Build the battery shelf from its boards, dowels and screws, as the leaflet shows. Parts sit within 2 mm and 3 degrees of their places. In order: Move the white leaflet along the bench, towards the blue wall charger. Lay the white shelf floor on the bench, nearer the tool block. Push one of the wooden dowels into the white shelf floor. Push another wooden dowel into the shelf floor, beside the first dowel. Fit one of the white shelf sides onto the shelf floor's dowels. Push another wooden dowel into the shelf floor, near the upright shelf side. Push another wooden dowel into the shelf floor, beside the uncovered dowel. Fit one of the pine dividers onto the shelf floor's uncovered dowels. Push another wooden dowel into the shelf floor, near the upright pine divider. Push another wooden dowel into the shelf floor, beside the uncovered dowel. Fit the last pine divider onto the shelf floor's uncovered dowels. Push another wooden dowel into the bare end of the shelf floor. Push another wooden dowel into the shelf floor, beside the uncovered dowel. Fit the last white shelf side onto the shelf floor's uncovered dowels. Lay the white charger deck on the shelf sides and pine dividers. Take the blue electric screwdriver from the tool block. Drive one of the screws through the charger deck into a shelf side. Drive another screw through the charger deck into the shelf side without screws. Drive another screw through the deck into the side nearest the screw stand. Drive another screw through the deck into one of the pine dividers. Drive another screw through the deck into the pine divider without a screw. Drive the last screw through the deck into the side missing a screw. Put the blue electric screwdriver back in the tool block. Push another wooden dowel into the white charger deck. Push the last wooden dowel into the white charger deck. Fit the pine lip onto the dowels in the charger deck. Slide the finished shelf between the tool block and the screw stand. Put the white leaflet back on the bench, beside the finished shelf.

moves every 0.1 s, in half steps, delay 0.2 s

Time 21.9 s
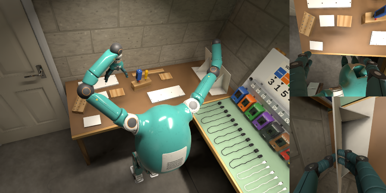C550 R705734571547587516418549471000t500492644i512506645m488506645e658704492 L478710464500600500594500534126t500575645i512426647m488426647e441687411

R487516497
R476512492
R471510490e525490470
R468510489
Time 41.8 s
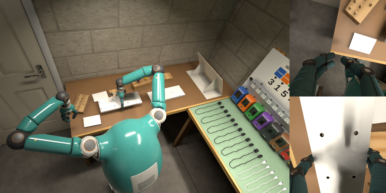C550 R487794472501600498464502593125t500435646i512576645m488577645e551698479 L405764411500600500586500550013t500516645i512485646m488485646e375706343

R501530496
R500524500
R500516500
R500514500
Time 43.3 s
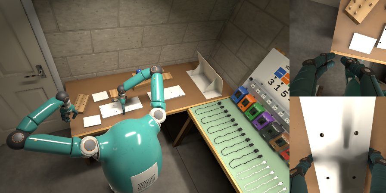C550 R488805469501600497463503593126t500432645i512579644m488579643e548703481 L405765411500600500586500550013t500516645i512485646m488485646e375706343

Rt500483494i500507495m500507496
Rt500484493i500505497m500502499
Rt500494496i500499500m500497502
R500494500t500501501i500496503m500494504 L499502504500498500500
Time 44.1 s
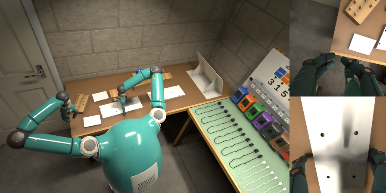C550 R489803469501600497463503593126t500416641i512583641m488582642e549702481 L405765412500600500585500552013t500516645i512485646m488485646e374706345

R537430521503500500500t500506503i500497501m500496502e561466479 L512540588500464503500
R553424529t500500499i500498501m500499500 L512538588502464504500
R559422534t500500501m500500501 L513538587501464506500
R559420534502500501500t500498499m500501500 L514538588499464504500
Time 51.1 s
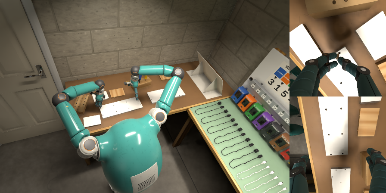C550 R511765482500600500463500593126t500419642i512579644m488580644e584694469 L447790462494600495526506596000t500508645i512490647m488493646e403712411

hold
hold
hold
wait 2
L495510504500500503500
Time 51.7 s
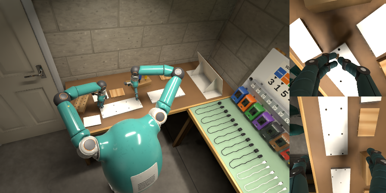C550 R511765482500600500463500593126t500419642i512579644m488580644e584694469 L448791461495600495526506596000t500508645i512490647m488493646e403712411

L490518508498500506500
L490522508497500508500
L491520506500500507500
L496516502
L500514500
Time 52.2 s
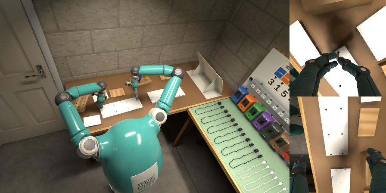C550 R511765482500600500463500593126t500419642i512579644m488580644e584694469 L446794463490599494526508596000t500508645i512490647m488493646e405714413

L500512500
L500510500
Lt500499500i500504499
hold
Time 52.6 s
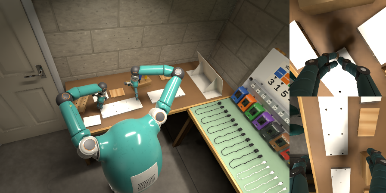C550 R511765482500600500463500593126t500419642i512579644m488580644e584694469 L446797463489599495526508596000t500508645i512490647m488493646e405716413

L500502500
hold
hold
L500494500
L500486500
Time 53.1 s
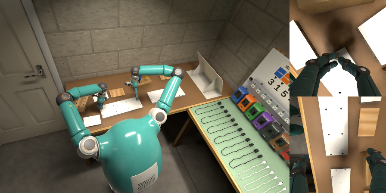C550 R511765482500600500463500593126t500419642i512579644m488580644e584694469 L446798463489599495526508596000t500509646i512490647m488493646e405716413

L503478500500500497500
L504474498501500496500
L507478497502500494500t500498499
L511486495500500493500t500498499m500501500
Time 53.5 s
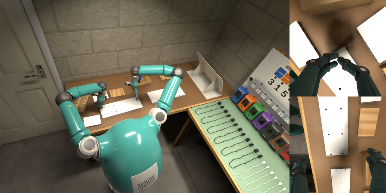C550 R511765482500600500463500593126t500419642i512579644m488580644e584694469 L446794463491599495526507596000t500507646i512493646m488493646e404714412

L508492496501500496500
hold
hold
hold
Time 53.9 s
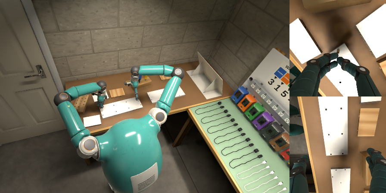C550 R511765482500600500463500593126t500419642i512579644m488580644e584694469 L448791462494600496526506596000t500506645i512493646m488494646e403713411

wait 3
Lt500501500i500499500m500499500
Lt500504501i500496501m500496501
Lt500509501i500493501m500493501
Lt500509501i500492501m500492501
Lt500507500
Li500497500
hold
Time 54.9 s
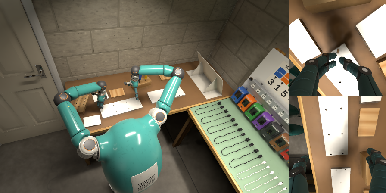C550 R511765482500600500463500593126t500419642i512579644m488580644e584694469 L448792462494600496526506596010t500514646i512487647m488487647e403713411

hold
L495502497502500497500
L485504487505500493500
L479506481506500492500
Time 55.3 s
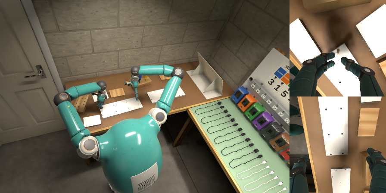C550 R511765482500600500463500593126t500419642i512579644m488580644e584694469 L448792462495600496526505596014t500516646i512485647m488485647e403713411

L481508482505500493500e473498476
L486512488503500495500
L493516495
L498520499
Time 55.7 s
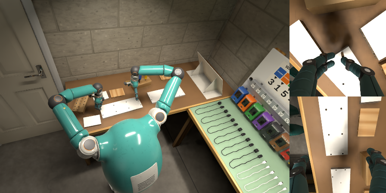C550 R511765482500600500463500593126t500419642i512579644m488580644e584694469 L444794458500600500526500597014t500516646i512485647m488485647e396713405

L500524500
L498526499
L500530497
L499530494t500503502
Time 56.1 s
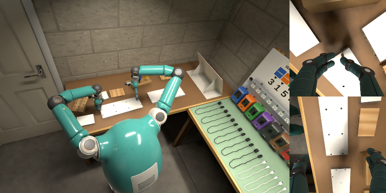C550 R511765482500600500463500593126t500419642i512579644m488580644e584694469 L444796459500600502526498597012t500514644i512485647m488485647e396715406

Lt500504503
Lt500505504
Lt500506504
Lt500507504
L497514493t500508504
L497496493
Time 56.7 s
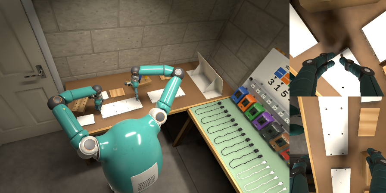C550 R511765482500600500463500593126t500419642i512579644m488580644e584694469 L444796459500600503526497597010t500513644i512485647m488485647e396715406

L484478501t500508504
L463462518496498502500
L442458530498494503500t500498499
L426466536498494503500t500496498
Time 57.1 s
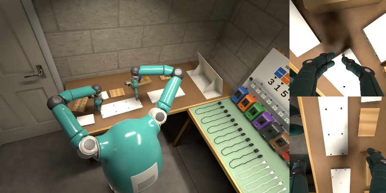C550 R511765482500600500463500593126t500419642i512579644m488580644e584694469 L441793459500600500526500597018t500520648i512485647m488485647e395714404

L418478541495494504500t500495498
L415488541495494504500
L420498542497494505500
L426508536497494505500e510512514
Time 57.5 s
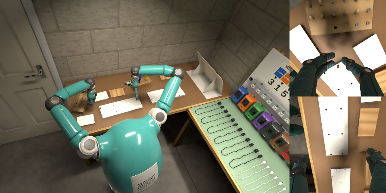C550 R511765482500600500463500593126t500419642i512579644m488580644e584694469 L425787467498600497521503598015t500517646i512485647m488485647e394714403

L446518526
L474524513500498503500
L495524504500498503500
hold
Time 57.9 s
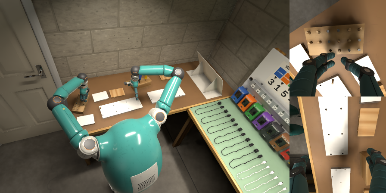C550 R511765482500600500463500593126t500419642i512579644m488580644e584694469 L412788473496600495518506598014t500516646i512485647m488485647e395716406

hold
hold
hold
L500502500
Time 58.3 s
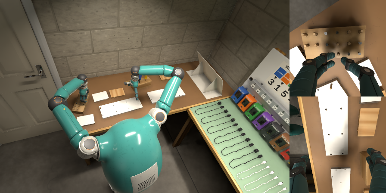C550 R511765482500600500463500593126t500419642i512579644m488580644e584694469 L412791474495600495517506598014t500516646i512485647m488485647e396718406

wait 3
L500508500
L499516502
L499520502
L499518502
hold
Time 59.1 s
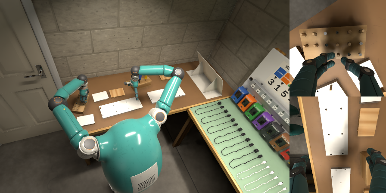C550 R511765482500600500463500593126t500419642i512579644m488580644e584694469 L411793474495600495517506598014t500516646i512485647m488485647e395719406

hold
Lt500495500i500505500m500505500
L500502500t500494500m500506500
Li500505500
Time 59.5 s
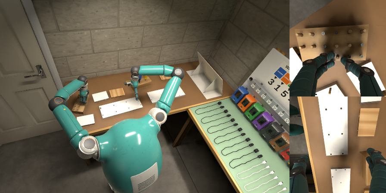C550 R511765482500600500463500593126t500419642i512579644m488580644e584694469 L411795474495600495517506598014t500516646i512485647m488485647e395720407

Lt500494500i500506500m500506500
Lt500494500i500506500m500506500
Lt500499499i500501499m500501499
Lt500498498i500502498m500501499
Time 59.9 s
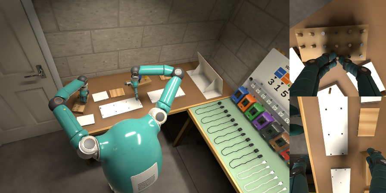C550 R511765482500600500463500593126t500419642i512579644m488580644e584694469 L411795474495600495517506598001t500509646i512491648m488492647e396720407

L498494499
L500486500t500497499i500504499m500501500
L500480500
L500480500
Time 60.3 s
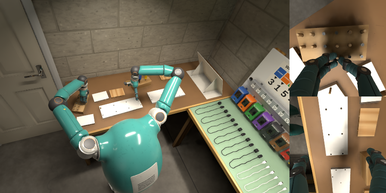C550 R511765482500600500463500593126t500419642i512579644m488580644e584694469 L411794474495600495517506598000t500509645i512490647m488493646e395719407

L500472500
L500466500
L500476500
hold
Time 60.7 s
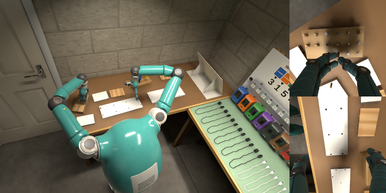C550 R511765482500600500463500593126t500419642i512579644m488580644e584694469 L411789474495600495517506598000t500509646i512490647m488494646e396718406

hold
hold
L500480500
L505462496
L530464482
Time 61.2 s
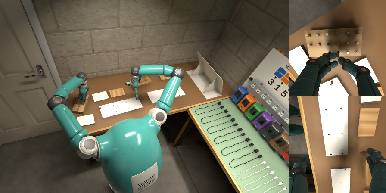C550 R511765482500600500463500593126t500419642i512579644m488580644e584694469 L411787474495600495517506598000t500509646i512490647m488494646e396716406

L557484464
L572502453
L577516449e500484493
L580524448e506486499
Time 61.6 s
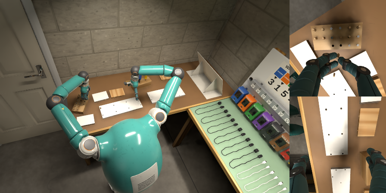C550 R511765482500600500463500593126t500419642i512579644m488580644e584694469 L420781469495600495517505598000t500509646i512490647m488494646e395711403

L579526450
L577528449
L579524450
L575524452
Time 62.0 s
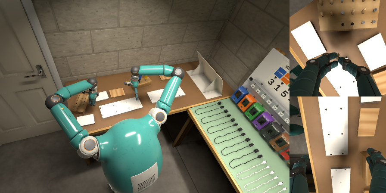C550 R511765482500600500463500593126t500419642i512579644m488580644e584694469 L437786458494600495517506598000t500509646i512490647m488494646e396709403

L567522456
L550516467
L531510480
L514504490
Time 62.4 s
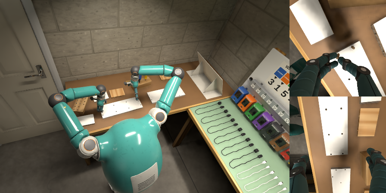C550 R511765482500600500463500593126t500419642i512579644m488580644e584694469 L450790449494600495517505598000t500509646i512490647m488494646e399709406

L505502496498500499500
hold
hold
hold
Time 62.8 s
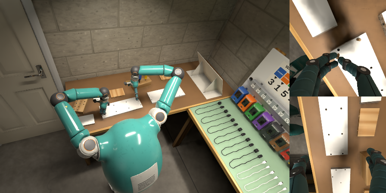C550 R511765482500600500463500593126t500419642i512579644m488580644e584694469 L455791446495600495517506598000t500509646i512490647m488494646e401709408

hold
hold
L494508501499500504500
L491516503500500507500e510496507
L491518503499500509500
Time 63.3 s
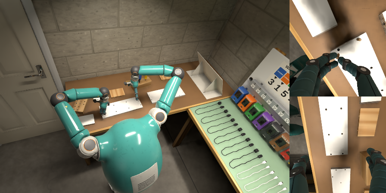C550 R511765482500600500463500593126t500419642i512579644m488580644e584694469 L454792446494600495517506598000t500509646i512490647m488494646e401709408

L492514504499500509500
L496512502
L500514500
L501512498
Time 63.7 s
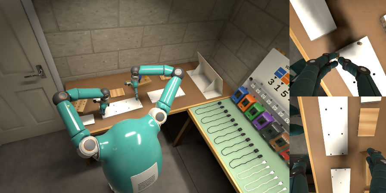C550 R511765482500600500463500593126t500419642i512579644m488580644e584694469 L453795447489599494517508598000t500509646i512490647m488494646e403709410

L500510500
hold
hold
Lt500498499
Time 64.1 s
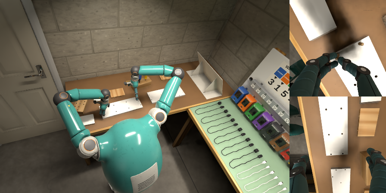C550 R511765482500600500463500593126t500419642i512579644m488580644e584694469 L453798447488599494517508598000t500508645i512492647m488494646e404711410

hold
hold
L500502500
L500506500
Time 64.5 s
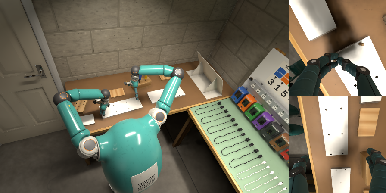C550 R511765482500600500463500593126t500419642i512579644m488580644e584694469 L453798447488599494517508598000t500506645i512494646m488494646e404711410

Lt500502500i500498500m500498500
Lt500506501i500494500m500494500
Lt500509501i500492500m500491500
Lt500508501i500492501
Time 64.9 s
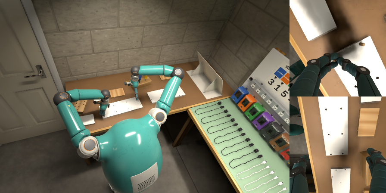C550 R511765482500600500463500593126t500419642i512579644m488580644e584694469 L453798447488599494517508598000t500508645i512492646m488493646e404711411

hold
hold
Li500499500
L500498500
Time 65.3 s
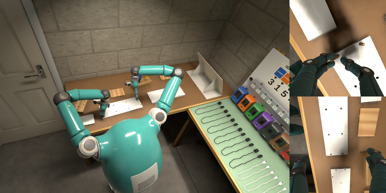C550 R511765482500600500463500593126t500419642i512579644m488580644e584694469 L453798447489599494517508598013t500516646i512485647m488485646e404711411

L500484500
L500470497501500498500
L494470488506500492500
L488480479508500486500
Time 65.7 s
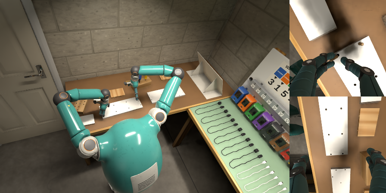C550 R511765482500600500463500593126t500419642i512579644m488580644e584694469 L453795447489599494517507598014t500516646i512485647m488485646e403709409

L488494479509500484500
L490508483506500487500
L494516491
L498518499
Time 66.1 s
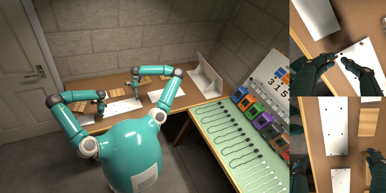C550 R511765482500600500463500593126t500419642i512579644m488580644e584694469 L451793442499600500517500599014t500516646i512485647m488485646e394709402

L502518501
L500518500
L500518500
L500516500
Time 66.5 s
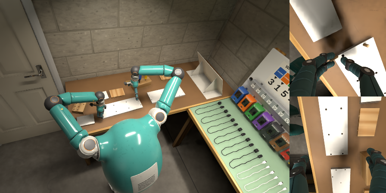C550 R511765482500600500463500593126t500419642i512579644m488580644e584694469 L451797442500600500517500599014t500516646i512485647m488485646e394711402

L500510500
hold
hold
hold
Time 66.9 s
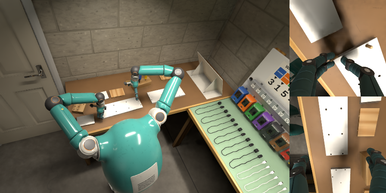C550 R511765482500600500463500593126t500419642i512579644m488580644e584694469 L451799442500600500517500599014t500516646i512485647m488485646e394713403

L500490500
L498478499
L498472499
L498474499
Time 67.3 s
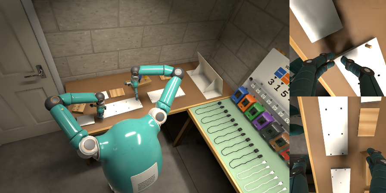C550 R511765482500600500463500593126t500419642i512579644m488580644e584694469 L450797442500600500517500599014t500516646i512485647m488485646e394712402

L497478500498496499500
L498484503496488495500
L497492505494476491500e497494493
L498498503491466489500e495500494
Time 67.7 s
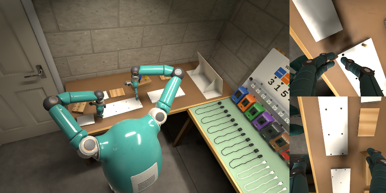C550 R511765482500600500463500593126t500419642i512579644m488580644e584694469 L450792442501600499513501599014t500516646i512485647m488485646e393710400

L498498503491462489500
L496502502491462489500
L496500502492462487500
L496500502492462487500
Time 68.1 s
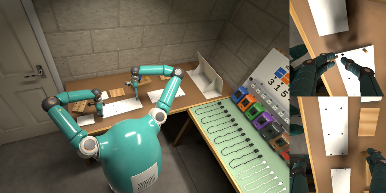C550 R511765482500600500463500593126t500419642i512579644m488580644e584694469 L450792443510599494487507599014t500516646i512485647m488485646e391710399

L498500503491462489500
L498502503489462488500
L496500502489462488500
L495500504492462487500
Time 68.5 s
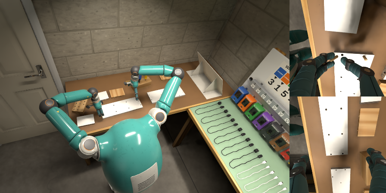C550 R511765482500600500463500593126t500419642i512579644m488580644e584694469 L449792443521597492460516590014t500516646i512485647m488485646e388713396

L496502502492464487500
L496502502491462489500
L498500503491462489500
L498500503492462487500
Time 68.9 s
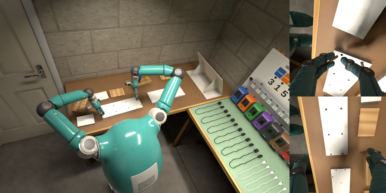C550 R511765482500600500463500593126t500419642i512579644m488580644e584694469 L449792444532594493439526574014t500516646i512485647m488485646e385715393

L497502500491464489500e488502482
L497502500491464489500
L496500502492462487500
L497502500490462486500
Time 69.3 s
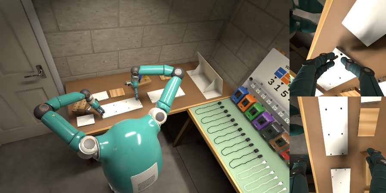C550 R511764482500600500463500593126t500419642i512579644m488580644e584694469 L448792445541591497425535556014t500516646i512485647m488485646e383716390

L497500500489462488500
L497500500491464489500
L496500502491462489500
L497502500492462487500
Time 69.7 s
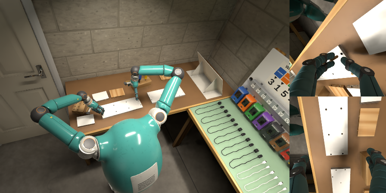C550 R511765482500600500463500593126t500419642i512579644m488580644e584694469 L448792445549587503416546529014t500516646i512485647m488485646e380716385

L497502500492462487500
L497504500491464489500
L499504502492470490500e496492488
L499506502494478491500
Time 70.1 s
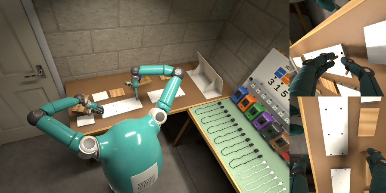C550 R511765482500600500463500593126t500419642i512579644m488580644e584694469 L447793445555583514417555499014t500516646i512485647m488485646e377717380

L499512502498488496500
L500516500
L500512500
L500504500500500500500
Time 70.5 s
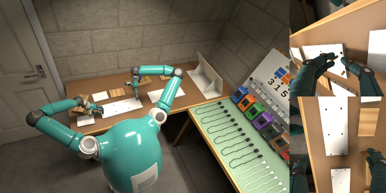C550 R511765482500600500463500593126t500419642i512579644m488580644e584694469 L447795446556581518420558489014t500516646i512485647m488485646e377717379

hold
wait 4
L500506500498500499500
L500512500496500499500
L500516500496500499500
